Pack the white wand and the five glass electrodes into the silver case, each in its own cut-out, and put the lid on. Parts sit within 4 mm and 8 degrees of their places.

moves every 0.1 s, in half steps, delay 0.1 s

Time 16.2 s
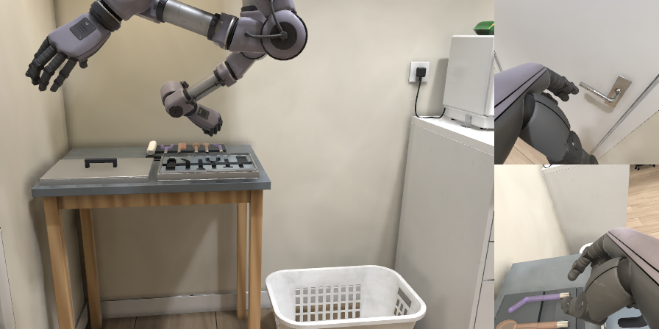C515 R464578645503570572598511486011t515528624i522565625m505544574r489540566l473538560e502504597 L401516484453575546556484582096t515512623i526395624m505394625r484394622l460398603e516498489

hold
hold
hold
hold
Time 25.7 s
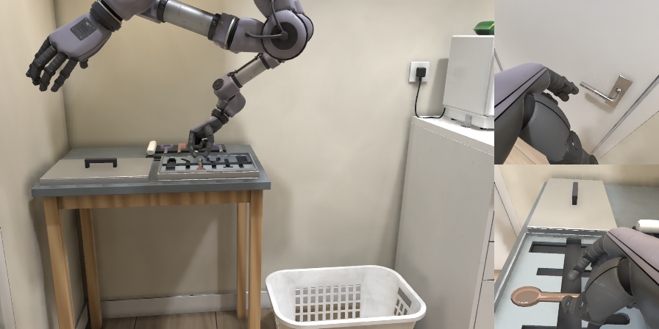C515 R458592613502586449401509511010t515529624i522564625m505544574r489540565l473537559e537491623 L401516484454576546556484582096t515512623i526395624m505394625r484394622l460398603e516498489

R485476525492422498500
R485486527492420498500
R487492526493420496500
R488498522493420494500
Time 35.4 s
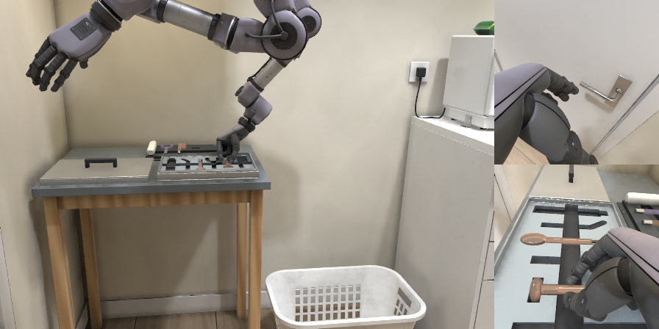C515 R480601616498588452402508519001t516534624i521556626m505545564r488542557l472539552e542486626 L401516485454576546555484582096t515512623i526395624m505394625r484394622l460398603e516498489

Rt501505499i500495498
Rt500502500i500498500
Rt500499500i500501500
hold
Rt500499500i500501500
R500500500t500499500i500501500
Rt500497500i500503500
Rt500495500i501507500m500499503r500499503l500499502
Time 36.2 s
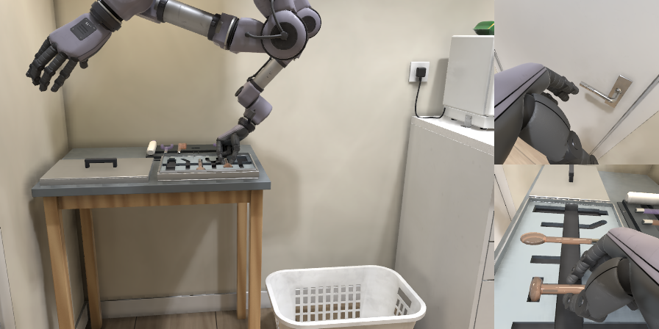C515 R480602616498588452402508519004t515533624i521558626m505545564r488542557l472539552e542487626 L401516485454576546555484582096t515512623i526395624m505394625r484394622l460398603e516498489

Rm500499506r500499505l500499504
Rm500499507r500499506l500499505
R500498500t500500501i500501500m500500506r500499505l500499504
R500482500m500500504r500499504l500500503
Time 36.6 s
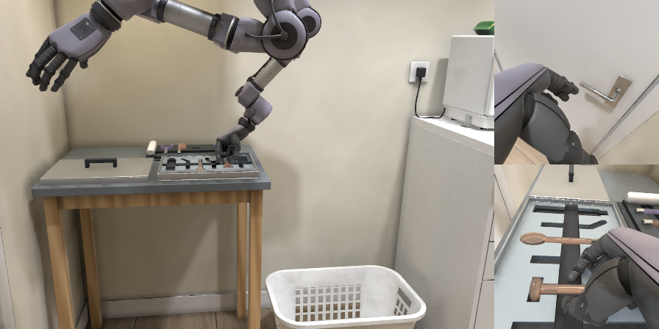C515 R480602616498588452402508519011t515528624i522565626m505543569r489541562l473538556e542487626 L401516485454576546555484582096t515512623i526395624m505394625r484394622l460398603e516498489

R502462501500498500500t500501500m500500503l500500502
R512440501498482499500
R522428504496462501500t500499500
R533442507492444500500
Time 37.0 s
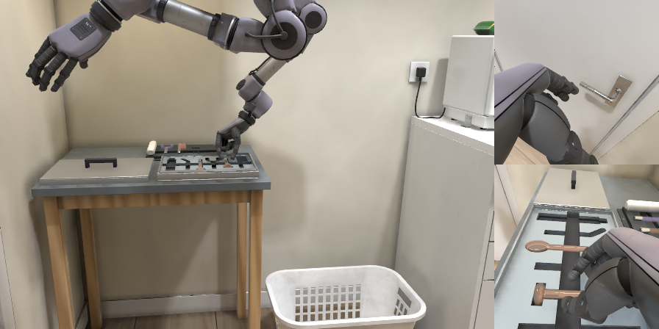C515 R481594616501588452401508514010t515529624i522565626m505543574r489540566l473538559e548482628 L401516484454576546556484582096t515512623i526395624m505394625r484394622l460398603e516498489

R542468507490430497500
R542488505488422497500
R545496504489420495500
R545500504489420493500
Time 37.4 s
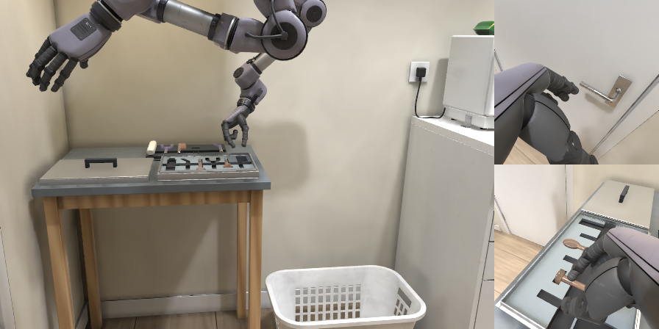C515 R491585617525585453407509465011t515528625i522565626m505543574r489540566l473538559e546478640 L401516485454576546556484582096t515512623i526395624m505394625r484394622l460398603e516498489

R547502504492420492500
R545500502492422492500
R548500500494422490500
R548502498495420488500
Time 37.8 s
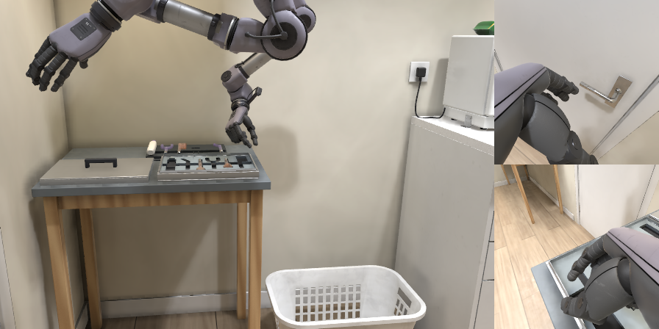C515 R502585619552580471442509419011t515527625i522565626m505543574r489540566l473538559e539484639 L401516485453576546555484582096t515512623i526395624m505394625r484394622l460398603e516498489

R549502496497420487500
R549502496499420487500
R550502497501420488500
R550502497503422488500
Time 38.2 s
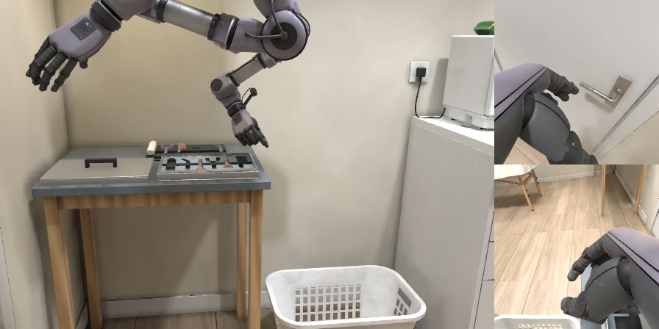C515 R513585620566575505496510401011t515527625i522565626m505543574r489540566l473538559e534493624 L401516485453576546555484582096t515512623i526395624m505394625r484394622l460398603e516498489

R547500494503428490500
R535500495502446492500
R522500495502464494500
R509500498501482496500
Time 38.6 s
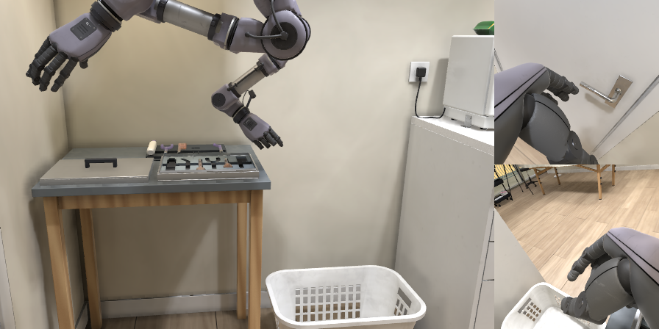C515 R523585621559571538544511411011t515527625i522565626m505543574r489540566l473538559e533495605 L401516484453576546555484582096t515512623i526395624m505394625r484394622l460398603e516498489

hold
hold
hold
B499499505
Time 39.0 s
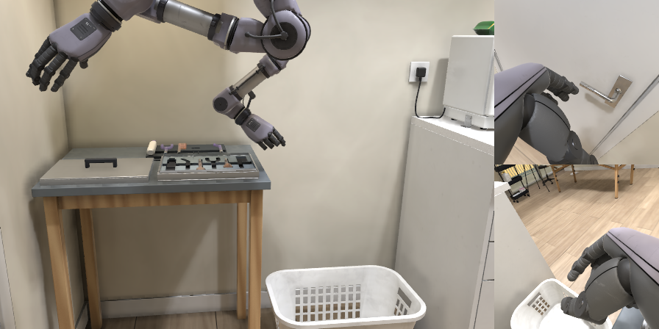C515 R524585621557570543551511415011t515527625i522565626m505543574r489540566l473538559e532495602 L401516485454576546555484582096t515512623i526395624m505394625r484394622l460398603e516498489

B497497514
R502500501 B495495525
B493493535
B491491545
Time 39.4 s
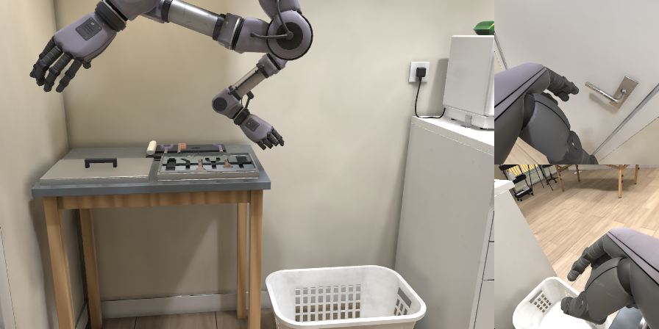C515 R522585623555570545555510417011t515527625i522565626m505543574r489540566l473538559e532495604 L405516482452576544552484584096t515512623i526395624m505394625r484394622l460398603e520498491

B489489554
B488487562
B487486567
B486485573
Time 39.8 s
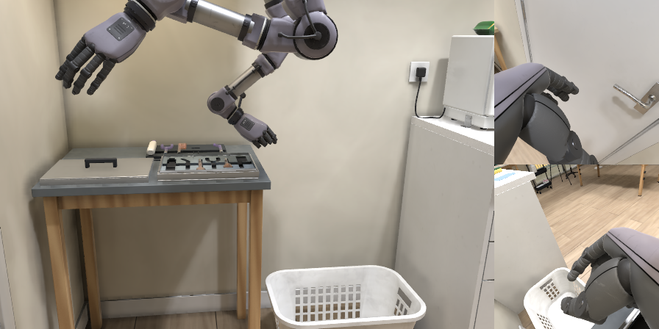C515 R515585630548570553567510427011t515527625i522565626m505543574r489540566l473538559e527495613 L421516472445575537539484591096t515512623i526395624m505394625r484394622l460398603e534498499

B485485575
B485484578
B485483579
B485483579
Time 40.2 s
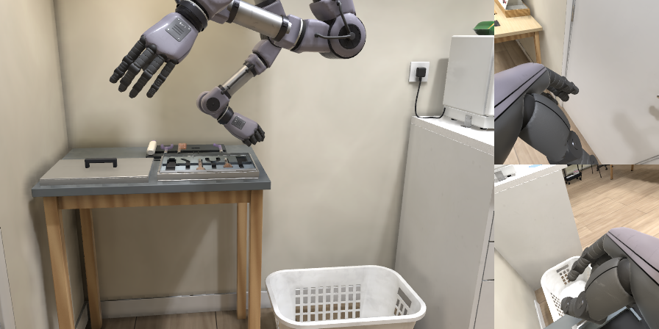C515 R504585638534570563582510444011t515527625i522565626m505543574r489540566l473538559e519495624 L448516463439575523517484597096t515512623i526395624m505394625r484394622l460398603e551498515

B485484578
B486485575
B486486570
B487487564
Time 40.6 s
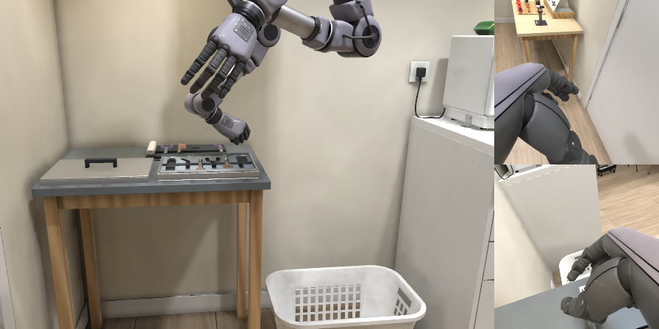C515 R490585644519570569593510464011t515527625i522565626m505543574r489540566l473538559e508495634 L476516461435575508494484599096t515512623i526395624m505394625r484394622l460398603e565498535

B489488557
B491490549
B492492540
B494494530
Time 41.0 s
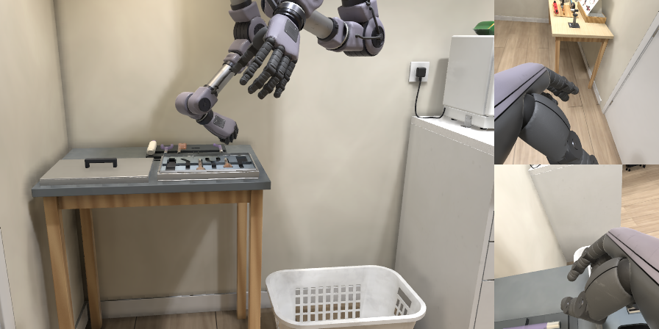C515 R478585646506570571598510481011t515527625i522565626m505543574r489540566l473538559e498495639 L497516463434575497477484596096t515512623i526395624m505394625r484394622l460398603e572498552

B496496520
B498498510
hold
hold
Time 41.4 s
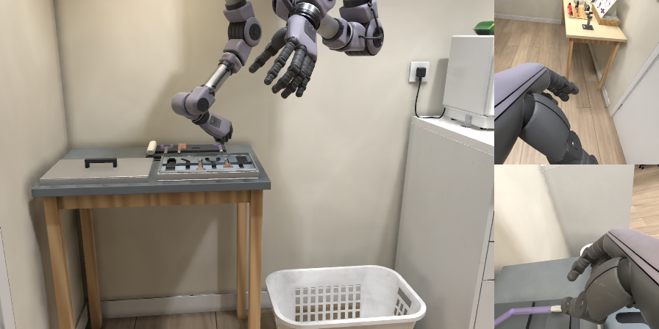C515 R474585646501570572599510488011t515527625i522565626m505543574r489540566l473538559e494495641 L505516465435575492470484594096t515512623i526395624m505394625r484394622l460398603e573498558

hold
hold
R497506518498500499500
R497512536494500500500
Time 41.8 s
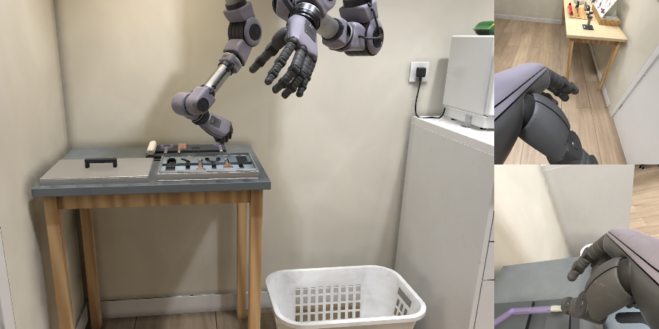C515 R474586646502570571599510488011t515527625i522565626m505543574r489540566l473538559e495495641 L505516465435576492470484594096t515512623i526395624m505394625r484394622l460398603e573498558

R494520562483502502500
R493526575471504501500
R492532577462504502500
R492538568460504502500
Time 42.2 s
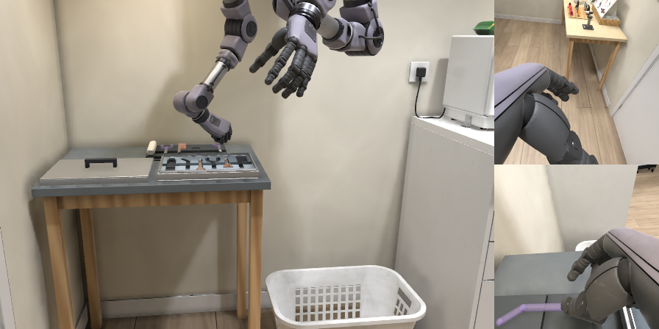C515 R473591659502580560598509485011t515527625i522565626m505543574r489540566l473538559e491491652 L505516465435576492470484594096t515512623i526395624m505394625r484394622l460398603e573498558

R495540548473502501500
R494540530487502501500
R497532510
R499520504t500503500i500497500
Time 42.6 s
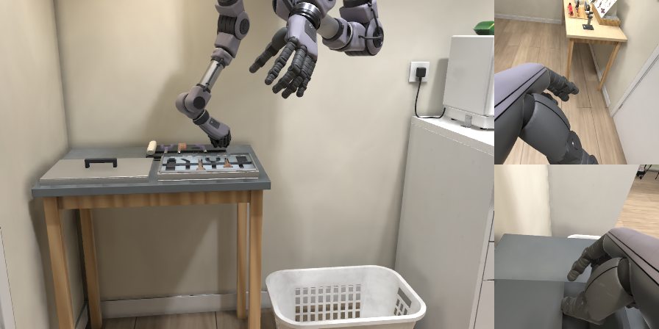C515 R472600668503589546598507481011t515527625i522565626m505543574r489540566l473538559e485488660 L505516465435576492470484594096t515512623i526395624m505394625r484394622l460398603e573498558

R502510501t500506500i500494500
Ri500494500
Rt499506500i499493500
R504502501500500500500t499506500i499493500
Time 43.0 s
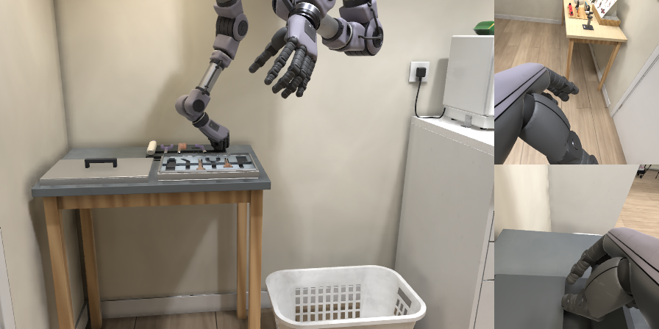C515 R471602668502589546598507482005t516531625i521559626m505543574r489540566l473538559e483490658 L505516465435576492470484594096t515512623i526395624m505394625r484394622l460398603e573498558

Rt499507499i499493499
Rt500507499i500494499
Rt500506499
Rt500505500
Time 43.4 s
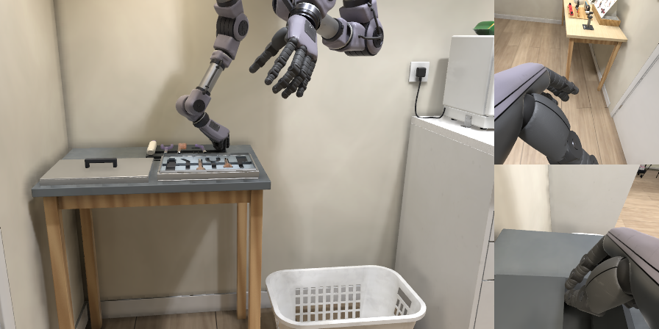C515 R472602668502589546598508482000t515538624i521551626m505543574r489540566l473538559e484490658 L505516465435576492470484594096t515512623i526395624m505394625r484394622l460398603e573498558

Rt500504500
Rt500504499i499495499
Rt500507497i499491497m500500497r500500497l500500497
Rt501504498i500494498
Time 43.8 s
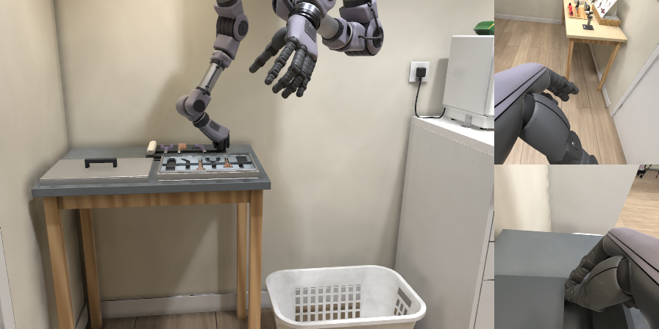C515 R472602668502589546598507482000t515541625i521551626m505543574r489540566l473538559e484490658 L505516465435576492470484594096t515512623i526395624m505394625r484394622l460398603e573498558

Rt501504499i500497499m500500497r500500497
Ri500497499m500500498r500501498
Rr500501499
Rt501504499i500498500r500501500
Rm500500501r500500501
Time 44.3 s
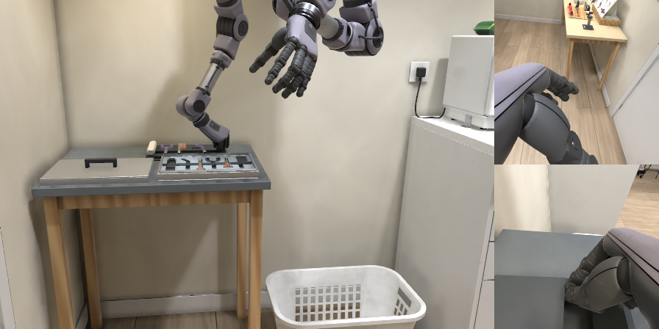C515 R472602668502589546598507482000t514540625i521549625m505544570r489541562l473538556e484490658 L505516465435576492470484594096t515512623i526395624m505394625r484394622l460398603e573498558

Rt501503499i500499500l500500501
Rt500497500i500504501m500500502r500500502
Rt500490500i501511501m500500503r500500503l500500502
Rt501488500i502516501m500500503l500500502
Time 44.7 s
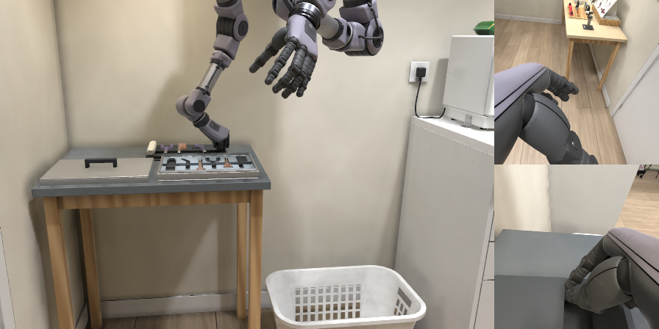C515 R472602668502589546598507482000t514539624i521552626m505543572r489541563l473538557e484490658 L505516465435576492470484594096t515512623i526395624m505394625r484394622l460398603e573498558

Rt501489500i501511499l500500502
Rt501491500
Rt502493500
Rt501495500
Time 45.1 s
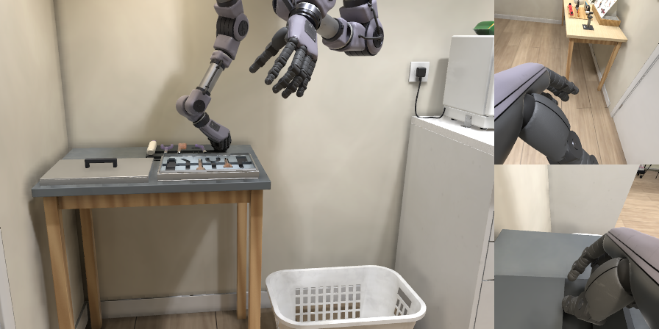C515 R472602668502589546598507482011t515528624i522565625m505543574r489541565l473538559e484490658 L505516465435576492470484594096t515512623i526395624m505394625r484394622l460398603e573498558

R499494502
R499476502
R500452500t499501500
R500426500t499503500
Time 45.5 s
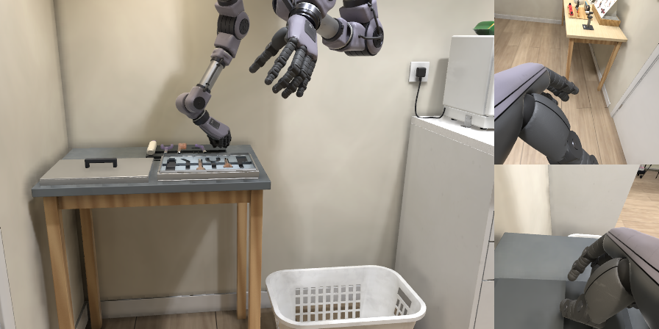C515 R472598668502589546598507482015t516525624i522565625m505543574r489541565l473538559e484488660 L505516465435576492470484594096t515512623i526395624m505394625r484394622l460398603e573498558

R500420500
R499438502
R500464500
hold
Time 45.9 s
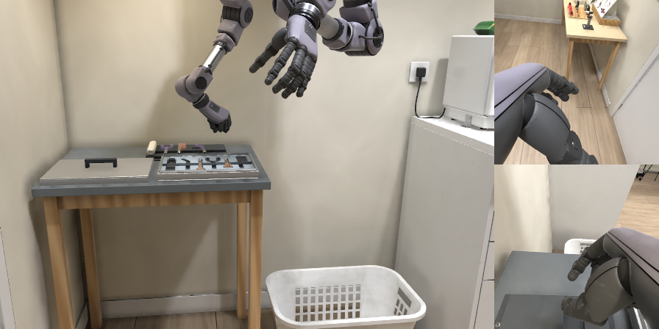C515 R472584668502589546598507482012t515527624i522565625m505543574r489541565l473538559e488478671 L505516465435576492470484594096t515512623i526395624m505394625r484394622l460398603e573498558

hold
R502500501
hold
R498500493502500501500
R491504479506498500500
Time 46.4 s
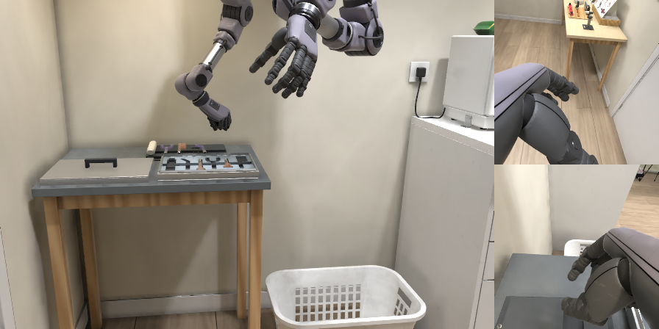C515 R472582668502589546598507482012t515528624i522565625m505543574r489541565l473538559e488477673 L505516465435576492470484594096t515512623i526395624m505394625r484394622l460398603e573498558

R482508460515494500500
R469510436523490500500
R462512416529488499500
R461512411531488500500
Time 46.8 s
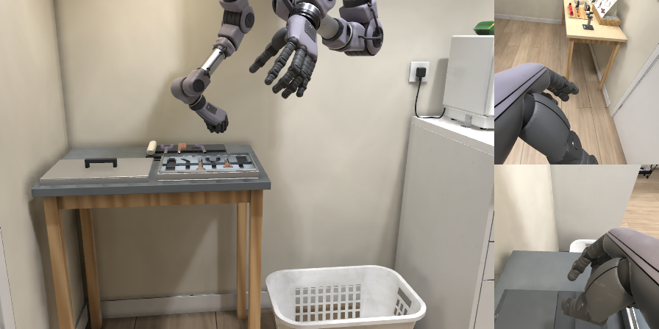C515 R468584661500584555599509486012t515528624i522565625m505543574r489541565l473538559e489485663 L505516465435576492470484594096t515512623i526395624m505394625r484394622l460398603e573498559

R468508425529488501500
R477506446520492501500
R485504469512496501500
R492502490
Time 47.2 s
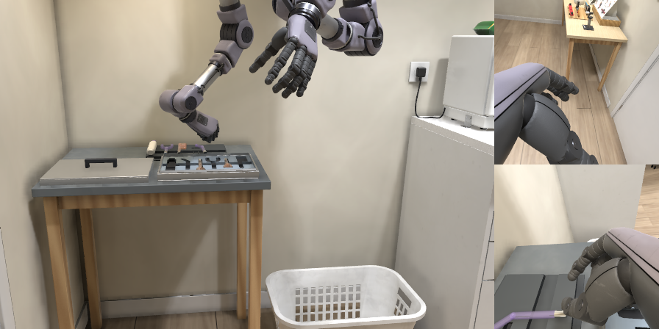C515 R461585645495572569599511496012t515528624i522565625m505543574r489541565l473538559e487497641 L505515465435576492470484594096t515512623i526395624m505394625r484394622l460398603e573498559

R499502498502498501500
hold
hold
R495504517498500499500
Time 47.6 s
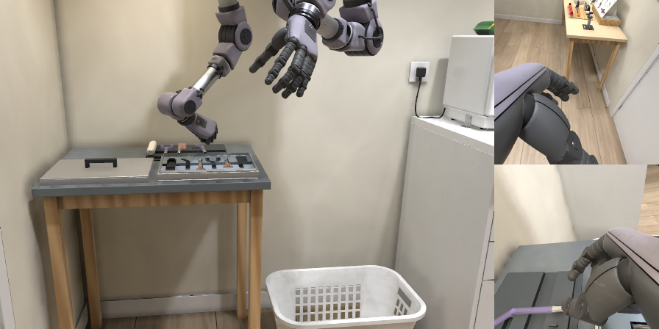C515 R460586644494570571599511497012t515528624i522565625m505543574r489541565l473538559e487498638 L505516465435576492470484594096t515512623i526395624m505394625r484394622l460398603e573498558

R492512537494502500500
R489520559484504500500
R485526571471504499500
R483532578462504496500
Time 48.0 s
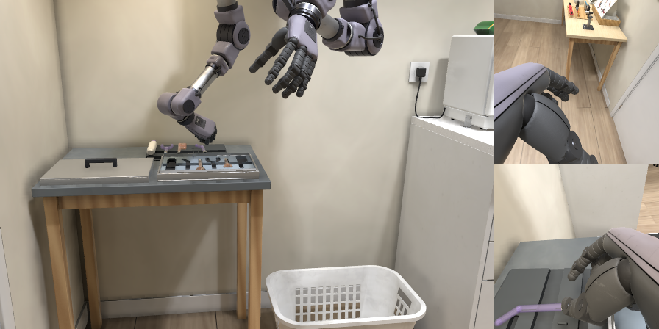C515 R459588650495574567599511495012t515528624i522565625m505543574r489541565l473538559e484497644 L505516465435576492470484594096t515512623i526395624m505394625r484394622l460398603e573498558

R486538569461504498500
R490540547473504499500
R495540526488502499500
R497532510
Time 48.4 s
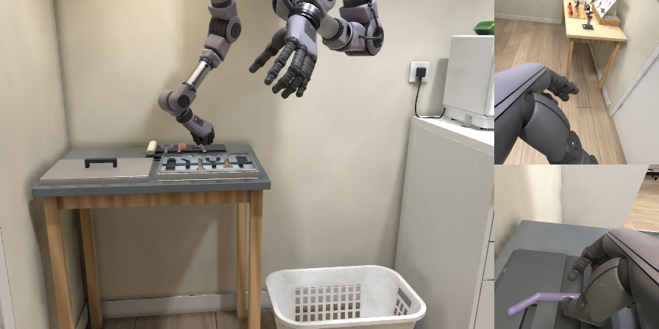C515 R456597664498588548599507490012t515528624i522565625m505543574r489541565l473538559e477491658 L505516465435576492470484594096t515512623i526395624m505394625r484394622l460398603e573498558

R499520504i500499500
Rt500503500i499496500
hold
R498500499t500504500i499496500
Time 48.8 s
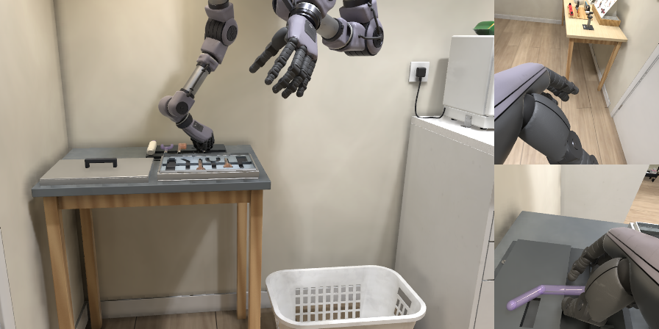C515 R456602666499589546599507490011t515528624i522564625m505543574r489541565l473538559e474493655 L505516465435576492470484594096t515512623i526395624m505394625r484394622l460398603e573498558

Rt500503500i499496500
Rt500503500i499496500
Rt500503500i499496500
Rt500503500i499495500
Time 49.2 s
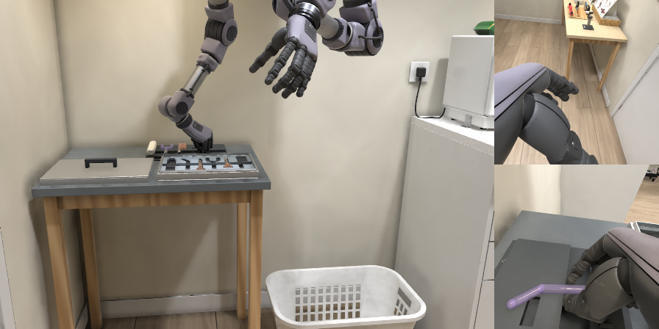C515 R455602666499589546599507490004t515532624i521558625m505543574r489541565l473538559e474493655 L505516465435576492470484594096t515512623i526395624m505394625r484394622l460398603e573498558

Rt500504500i500497500
Rt501503499i500496498
Rt501506498i500493497m500500497r500500497l500500497
hold
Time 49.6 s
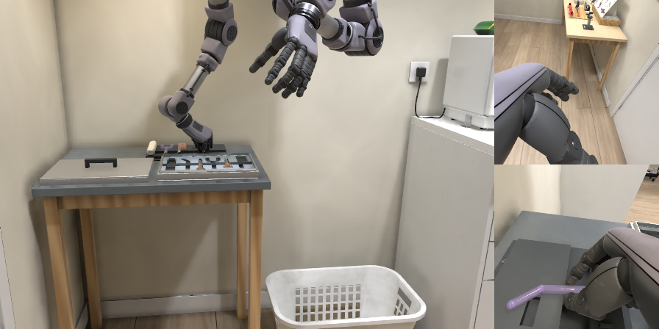C515 R455602666499589546599507490001t515534624i521556626m505543574r489541565l473538559e474493655 L505516465435576492470484594096t515512623i526395624m505394625r484394622l460398603e573498558

Rt501508498i500493498m500500497r500500497
Rm500500497r500500497l500500498
Rm500500497l500500498
Rt501507498m500500497r500500497l500500498
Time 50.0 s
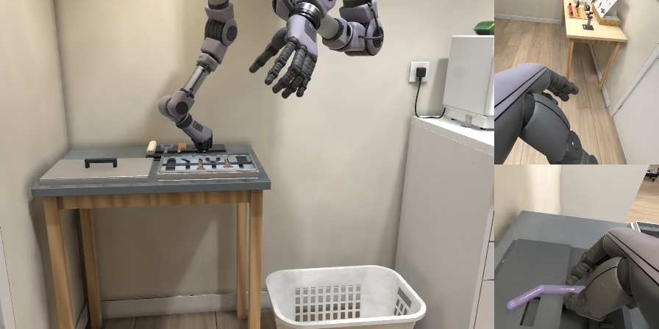C515 R455602666499589546599507490000t515534624i521556626m505544570r489541562l473538556e474493655 L505516465435576492470484594096t515512623i526395624m505394625r484394622l460398603e573498558

hold
Rm500500497r500501498l500501498
R502490501
R501480496
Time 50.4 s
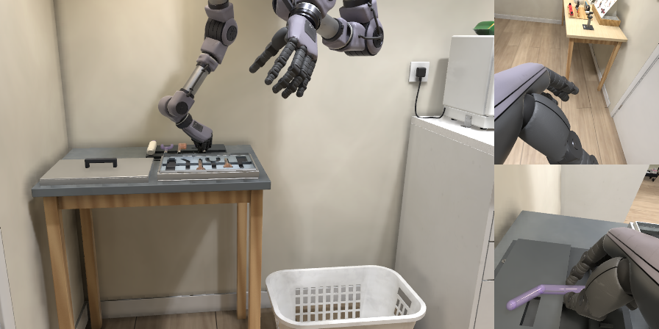C515 R455601666499589546599507490000t514534624i521556626m505544566r488541559l473538554e474493655 L505516465435576492470484594096t515512623i526395624m505394625r484394622l460398603e573498558

R497468481m500501498r500501499l500501499
R494460459500502500500
R490466435500504500500
R490480419500504500500
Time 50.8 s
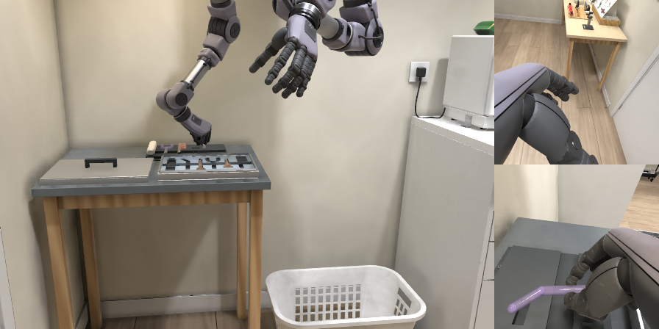C515 R455594660499589546599507489001t514534624i521556626m505545564r488542558l472539552e477491659 L505516465435576492470484594096t515512623i526395624m505394625r484394622l460398603e573498558

R488490404500504500500
R488498404502504501500
R485500407502504501500
R486500405
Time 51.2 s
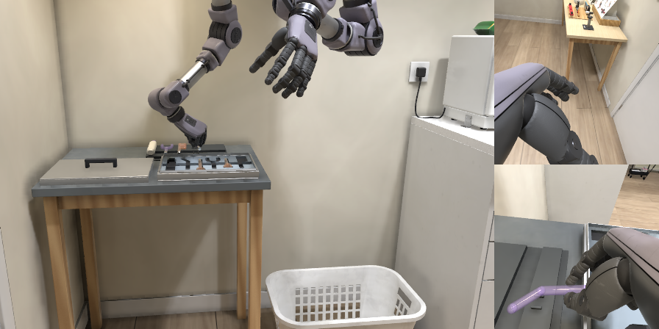C515 R452592640500588547599508486001t514534624i521556626m505545564r488542557l472540552e478496649 L505516465435576492470484594096t515512623i526395624m505394625r484394622l460398603e573498558

R488500406500504500500
R490502406500504500500
R488502414502504501500
R488504420
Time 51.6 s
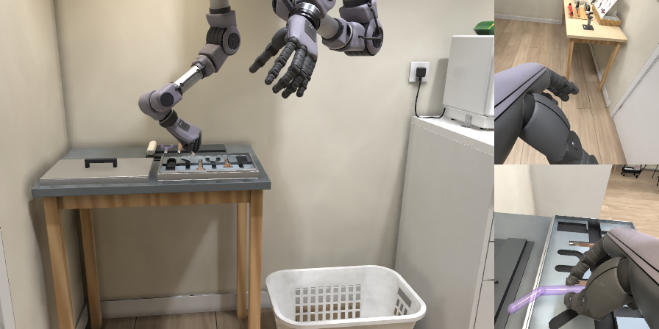C515 R450592620501588547598508484001t514534624i521556626m505545564r488542557l472540552e477501634 L505516465435576492470484594096t515512623i526395624m505394625r484394622l460398603e573498559

R492506444500502500500
R496508468500502500500
R499506489
hold
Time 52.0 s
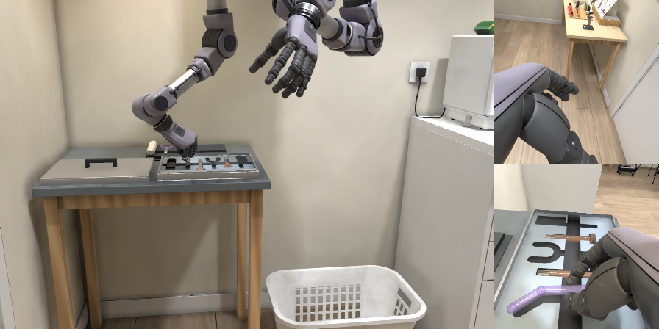C515 R448594609502588547598508482001t514534624i521556626m505545564r488542557l472540552e475504623 L505516465435576492470484594096t515512623i526395624m505394625r484394622l460398603e573498558

hold
R499504502496506499500
R499508504492512498500
R499512504
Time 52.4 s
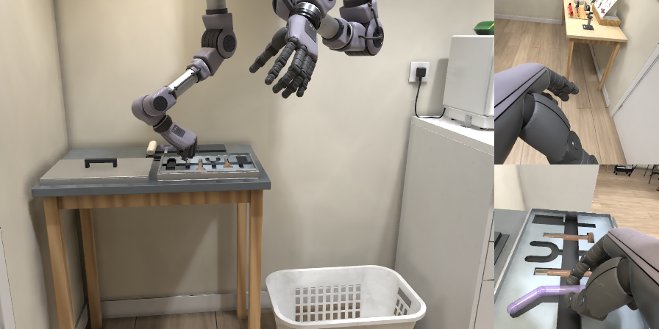C515 R448594609503589546598507479001t514534624i521556626m505545564r488542557l472540552e474504624 L505516465435576492470484594096t515512623i526395624m505394625r484394622l460398603e573498558

R501516502
R502516499
R500516500t502506498i499492497
R498512499
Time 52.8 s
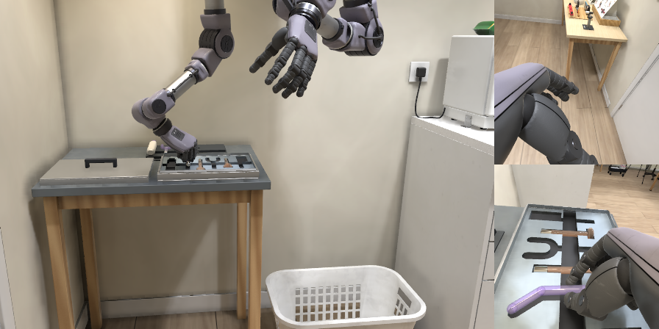C515 R448598610505589544597506477001t514534624i521556626m505545564r488542557l472540552e472504624 L505516465435576492470484594096t515512623i526395624m505394625r484394622l460398603e573498558

R500510500
R500510500
R500508500502500501500
R501506498506500502500
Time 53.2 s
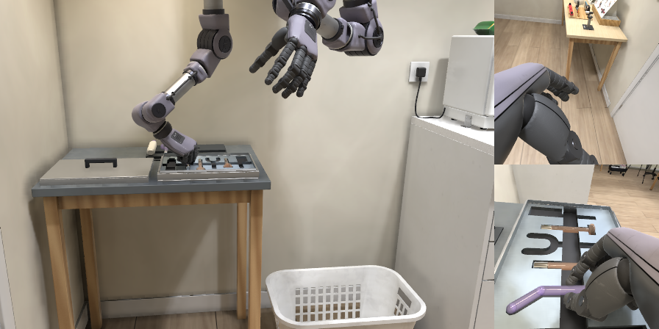C515 R448600610505589545597506477001t514534624i521555625m505545564r488542557l472540552e471504622 L505516465435576492470484594096t515512623i526395624m505394625r484394622l460398603e573498558

R501506496508500502500
R501504498
hold
hold
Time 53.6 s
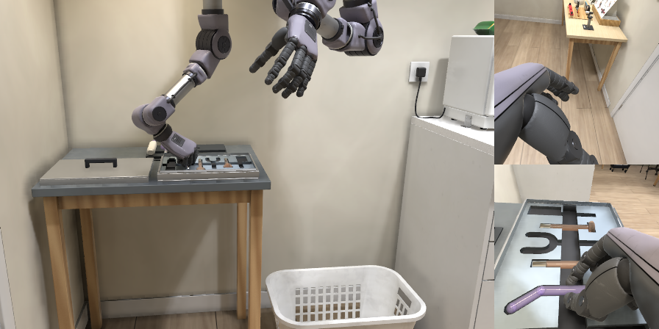C515 R448601609504588548597508477001t514534624i521555625m505545564r488542557l472540552e470504620 L505516465435576492470484594096t515512623i526395624m505394625r484394622l460398603e573498558

hold
Rt502505499i500495498
Rt501502500i500498500
Rt500499500i500501500
hold
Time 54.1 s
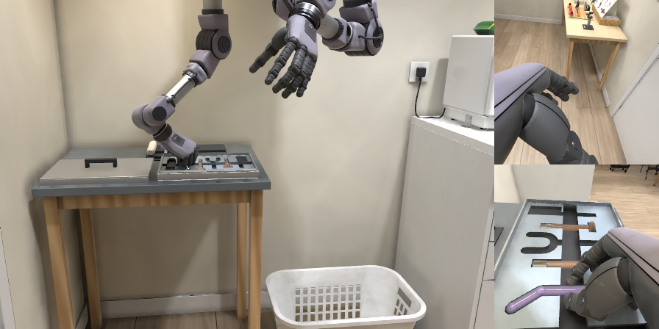C515 R448601609504588548597508477002t515533624i521556626m505545564r488542557l472540552e470504620 L505516465435576492470484594096t515512623i526395624m505394625r484394622l460398603e573498558

Rt500499500i500501500
Rt500499500i500501500
Rt500497500i500503500
Rt500495500i500507500m500499503r500499502l500499502
Rm500499506r500499505l500499504
